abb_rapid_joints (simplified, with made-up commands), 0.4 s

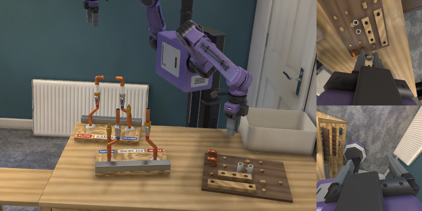R joints 163 -16 -48 88 60 -112 -7, 421 -409 423, 0 0 -100, 0 -100 0, 94. L joints 137 17 -82 93 67 -82 40, 233 682 218, 0 1 -100, 92 40 0, 24. Torso joints 691. Base. Camera 1100 1671 878, -44 -80 -41, -89 46 4
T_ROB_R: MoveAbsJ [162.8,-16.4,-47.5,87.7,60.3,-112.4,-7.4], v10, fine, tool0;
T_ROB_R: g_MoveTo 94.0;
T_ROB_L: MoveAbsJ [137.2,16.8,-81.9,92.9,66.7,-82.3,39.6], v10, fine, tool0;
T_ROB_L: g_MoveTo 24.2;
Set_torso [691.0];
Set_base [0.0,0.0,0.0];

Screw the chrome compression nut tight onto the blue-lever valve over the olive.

T_ROB_R: MoveAbsJ [162.9,-16.3,-47.5,87.6,60.4,-112.6,-7.3], v10, fine, tool0;
T_ROB_L: MoveAbsJ [135.8,0.9,-75.4,92.6,71.0,-92.5,77.5], v300, fine, tool0;
T_ROB_L: g_MoveTo 0.2;
Set_base [0.0,-0.1,0.0];
